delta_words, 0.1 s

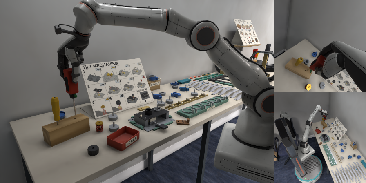R -283 209 824, 1 100 2, -73 -1 68, 36, tips 22 40 176, 33 97 178, 8 96 178, -15 60 80, -31 60 73. Base. Camera 476, 0 31 95, 100 -1 0

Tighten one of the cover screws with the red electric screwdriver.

R right 8 up 16 away 1 cw 7 close 15t503537486i499481494m500480492r500500500l501500500 B500500500
